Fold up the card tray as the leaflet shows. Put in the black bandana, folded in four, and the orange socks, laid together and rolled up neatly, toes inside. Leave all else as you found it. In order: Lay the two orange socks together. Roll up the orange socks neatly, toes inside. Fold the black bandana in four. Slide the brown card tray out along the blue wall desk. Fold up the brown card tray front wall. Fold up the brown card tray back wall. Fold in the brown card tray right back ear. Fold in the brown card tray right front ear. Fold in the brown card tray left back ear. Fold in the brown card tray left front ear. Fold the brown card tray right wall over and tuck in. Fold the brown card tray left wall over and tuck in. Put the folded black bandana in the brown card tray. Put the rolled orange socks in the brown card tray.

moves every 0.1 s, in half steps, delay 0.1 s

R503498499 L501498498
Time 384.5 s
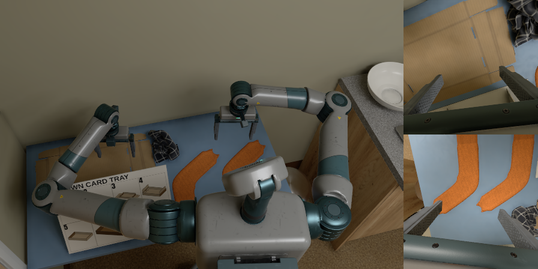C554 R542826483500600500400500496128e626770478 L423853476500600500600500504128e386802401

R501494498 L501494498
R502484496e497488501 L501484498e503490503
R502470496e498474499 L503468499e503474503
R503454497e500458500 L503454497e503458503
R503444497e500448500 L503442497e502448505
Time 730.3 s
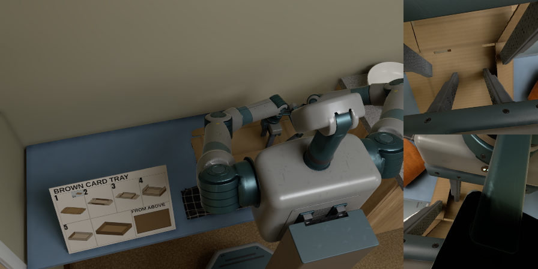C554 R595875521445583491474493596128e688766494 L587883518500600500525500403056e524789468

hold
R498524506
hold
hold
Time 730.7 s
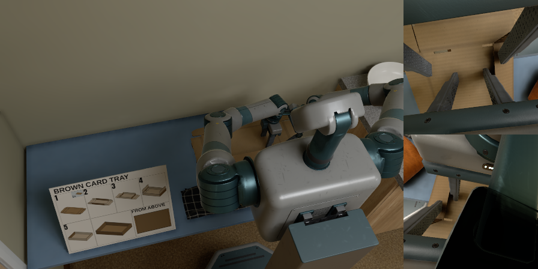C554 R595876521445583492474492596128e688766494 L587883518500600500525500403056e524789468

hold
hold
R499514502
R499510502
R501502498
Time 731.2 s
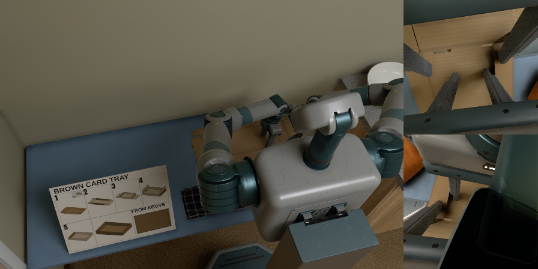C554 R595876521445583493474491596128e688765494 L587883518500600500525500403056e524789468

R499496496508502501500
R501488492
R501482490
R502478486
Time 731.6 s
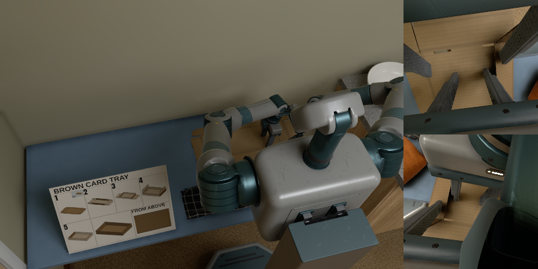C554 R595874520445583495475489596128e690762494 L587883518500600500525500403056e523789468

R503478484
R504478482
R505480478
R505480478
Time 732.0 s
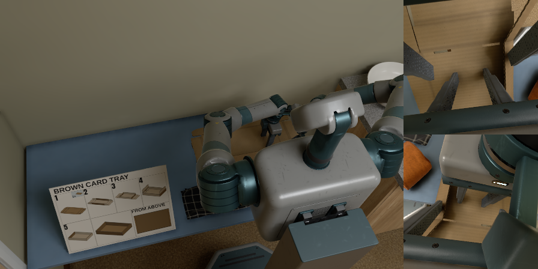C554 R596871518445583496475488596128e692760494 L587883518500600500525500403056e523789468

R504480476
R504480476
R503478478
R504480480
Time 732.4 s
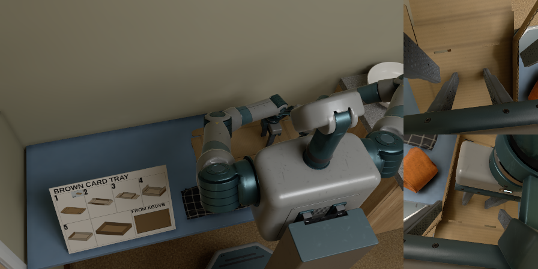C554 R597867514444583497475487596128e694756493 L587883518500600500525500403056e523789468

R503480484
R501482490
R501484492
R499490496
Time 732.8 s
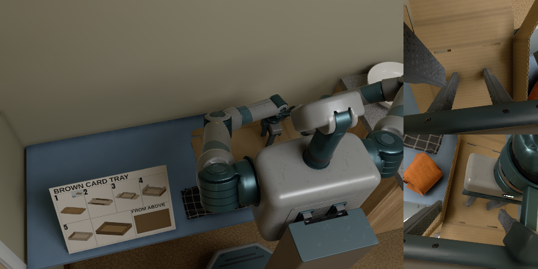C554 R597864511444583497475487596128e697753492 L587883518500600500525500403056e523789468

hold
hold
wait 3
R499500502
Re494494506
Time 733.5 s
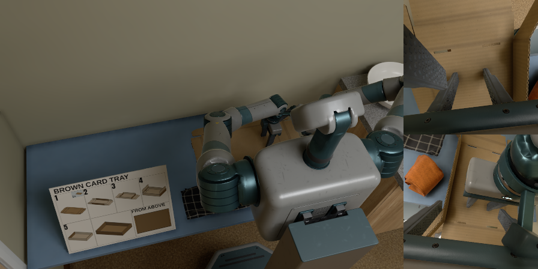C554 R597863511444583496475487596128e697753492 L587883518500600500525500403056e523789468

hold
hold
hold
hold
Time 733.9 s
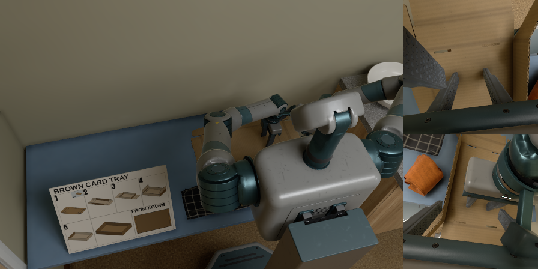C554 R598863511444583496475487596128e696752493 L587883518500600500525500403056e523789468

R498502506
R499504515498500499500
R498506525496500499500
R498508531494500498500
R498510539492500497500
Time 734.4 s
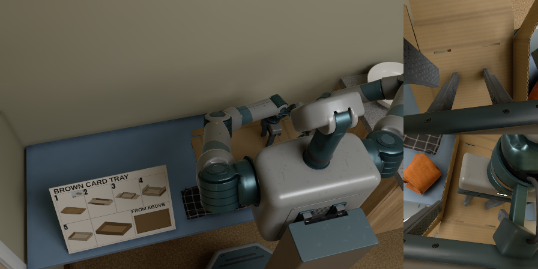C554 R597864515445583495475489596128e695753494 L587883518500600500525500403056e523789468

R496510543492500497500
R494512544492500497500
R490514543492500497500
R490516543492500497500
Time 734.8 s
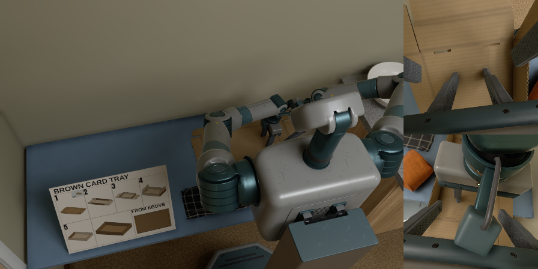C554 R597866522446584490475495597128e691757495 L587883518500600500526500403056e523789468

R487516544491500497500
R486516544490500499500
R486516542490500499500
R487518540491500497500
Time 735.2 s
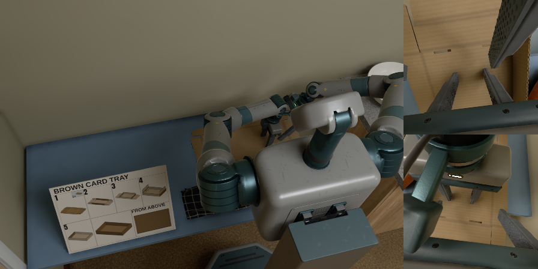C554 R595868529447584486474500597128e686761497 L587883518500600500526500403056e523789468

R489520541491500497500
R486522542491500497500
R487524540491502497500
R486528535491502497500
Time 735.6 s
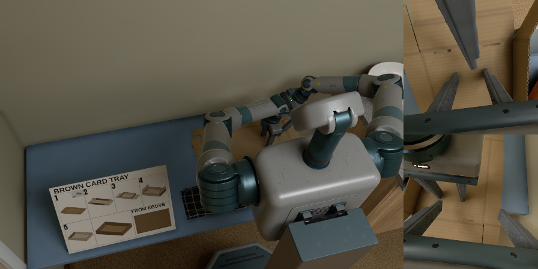C554 R593872536448583480474507596128e678766499 L587883518500600500526500403056e523789468

R487530532491502497500
R486534523492500497500
R489534513494500498500
R492532506
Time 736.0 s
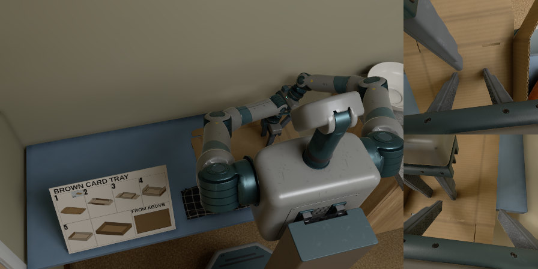C554 R590877541449583476475513596128e668772501 L587883518500600500526500403056e523789468

R496526501
R498516499
hold
hold
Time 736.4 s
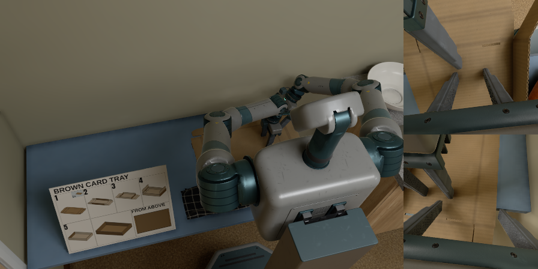C554 R590881541450583475475514596128e663776501 L587883518500600500526500403056e523789468

hold
R502500494
R503500491
R504500487
R502500486
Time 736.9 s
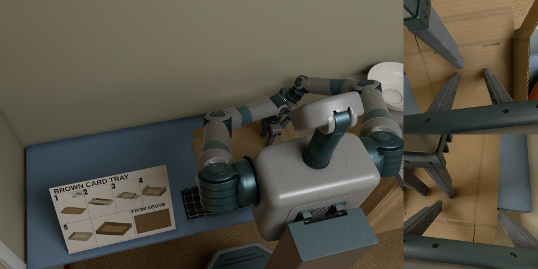C554 R590881541450583475475513596128e664776501 L587883518500600500526500403056e523789468

R502500486
R503500484
hold
hold
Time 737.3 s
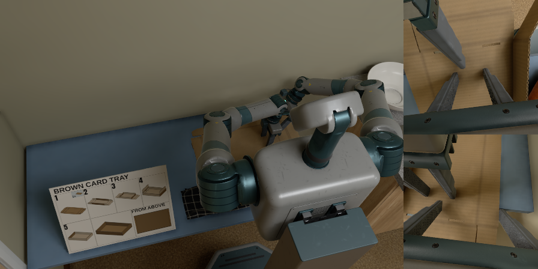C554 R590881540449583477476512596128e667775500 L587883518500600500525500403056e523789468

L495524496
hold
hold
R502500486
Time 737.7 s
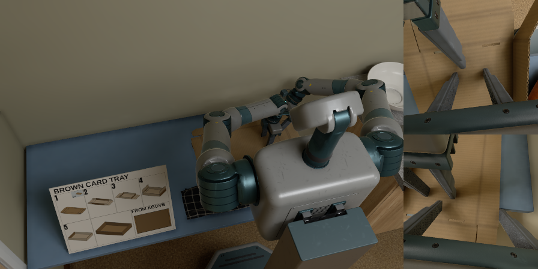C554 R590881539449583477476512596128e667775500 L587883518500600500525500403056e523789468

R503498484
R503496484
R503494484
R502490482
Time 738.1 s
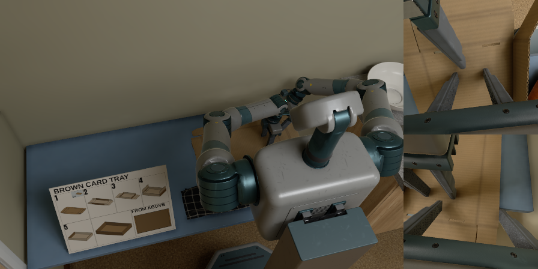C554 R590881539449583477476512596128e668775500 L587883518500600500525500403056e523789468

R502486482e500486506
R502484482
R502484482
R502484480
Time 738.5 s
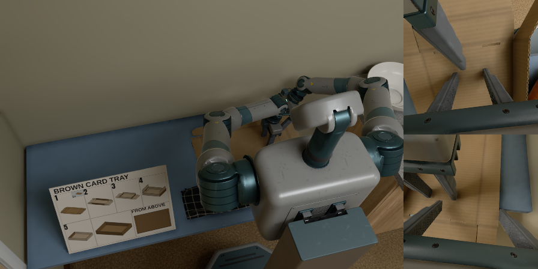C554 R591879539449583477476512596128e669773501 L587883518500600500525500403056e523789468

R502482480
R503482478
R501482477
R501484477
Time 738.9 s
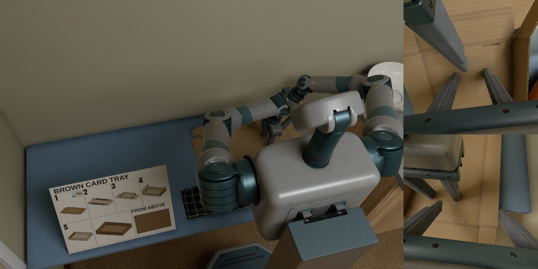C554 R591876538449583477476512596128e671770501 L587883518500600500525500403056e523789468

R503484478
R503486478
R503488478
hold
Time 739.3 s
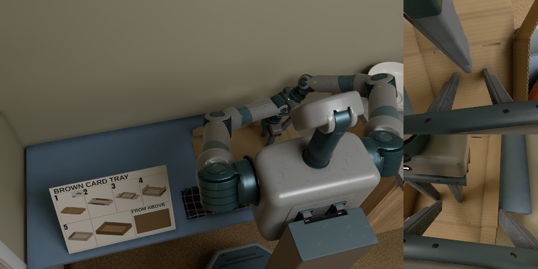C554 R592873536449583477476512596128e673768501 L588883518500600500525500403056e523789468

hold
hold
R499500489
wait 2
R501498485
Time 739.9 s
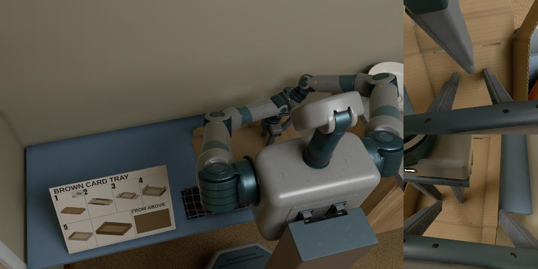C554 R592872535449583477476512596128e674767501 L588883518500600500525500403056e523789468

R501496484
R503494478498498499500
R504492474
R506492470500498500500
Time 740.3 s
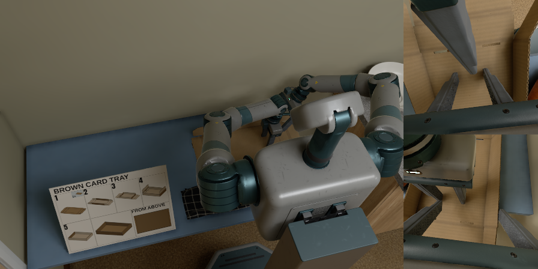C554 R592871534449583477476512596128e675766501 L588883518500600500525500403056e523789468

R508492469
R508494469500498500500
R508496469500498500500
R508500469500498500500
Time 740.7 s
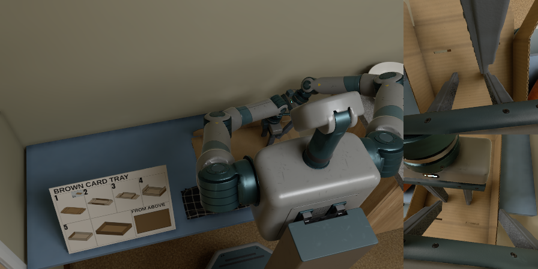C554 R593870530449583479476510596128e679764499 L588883518500600500525500403056e523789468

R506502468
R506506468
R506508468
R506514468
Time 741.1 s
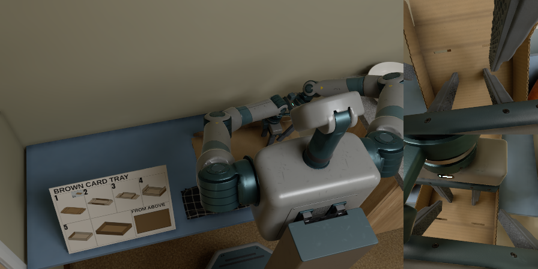C554 R594870526449583480475509597128e682763498 L588883518500600500525500403056e523789468

R506518470
R507522473
R506524477
R504522480
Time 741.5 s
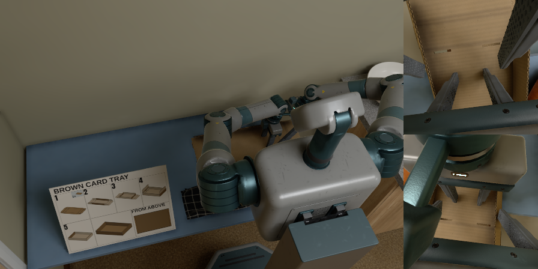C554 R595872523448583480475508597128e684764497 L588883518500600500525500403056e523789468

R503520484
L494526500
hold
hold
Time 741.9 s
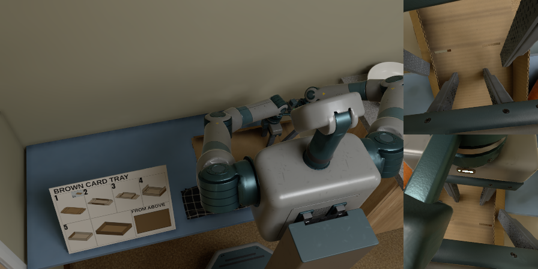C554 R595873521448583481475507597128e685765496 L588883518500600500525500403056e524789468

hold
hold
R501512492
hold
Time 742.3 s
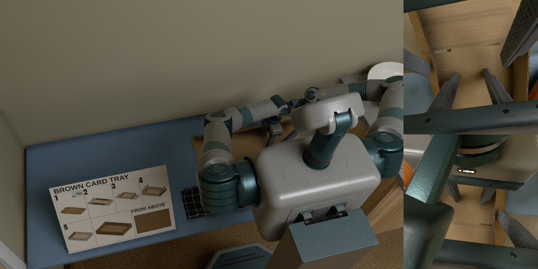C554 R596874521448583481475507597128e685765496 L588883518500600500525500403056e524789468

hold
hold
R501514490
R502516488
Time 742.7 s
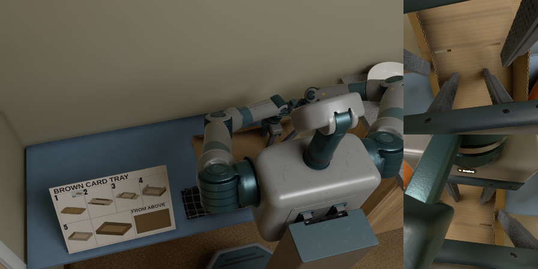C554 R595874521448583481475507597128e685765496 L588883518500600500525500403056e524789468

R502520488
R502520488
hold
hold
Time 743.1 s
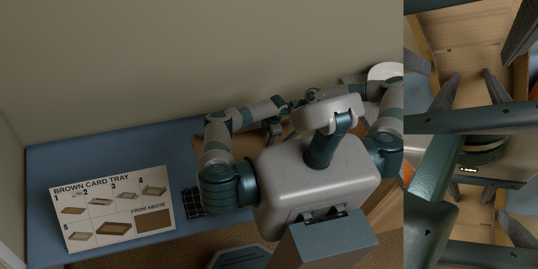C554 R596874521448583481475506597128e685765496 L588883518500600500525500403056e524789468

hold
hold
hold
hold
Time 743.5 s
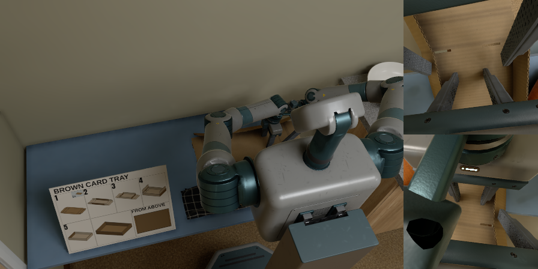C554 R596874521448583481475506597128e685766496 L588883518500600500525500403056e524789468

R501512492
R501506496
R500498500
R500490506
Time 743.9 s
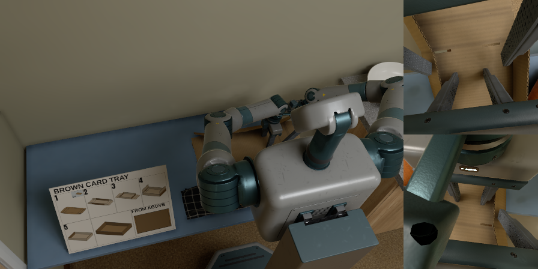C554 R596874521448583481475507597128e685766496 L588883518500600500525500403056e524789468

R499484510
R499482515
R499480516
R498480518
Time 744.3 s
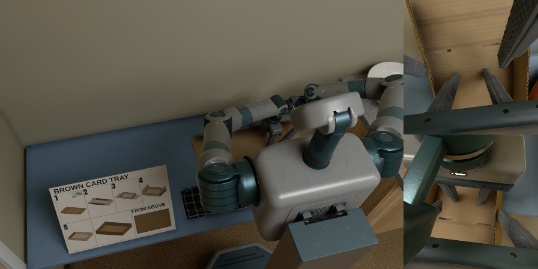C554 R595871524449583479475509596128e684764497 L588883518500600500525500403056e524789468

R498480520 L492524497
R499480523
R500480525502500501500
R503480524504500501500
